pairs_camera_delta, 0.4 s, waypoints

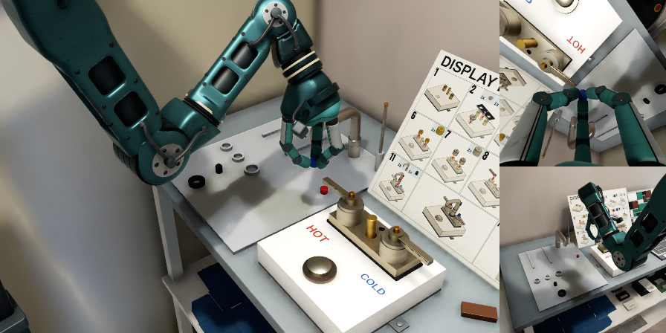R 109 -15 932, 11 78 61, -70 -38 61, 10, tips 0 -14 152, 12 7 152, -10 6 152. Base. Camera 693, -4 -80 -59

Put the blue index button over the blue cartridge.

position x=+82 y=+51 z=-82 rotation rx=-2.6 ry=+1.0 rz=+5.4 grip=-10 thumb thumb_x=+0 thumb_y=+14 thumb_z=-7 index index_x=-18 index_y=-11 index_z=-11 middle middle_x=+16 middle_y=-10 middle_z=-10 | base forward=+0 left=+0 turn_left=+0.0
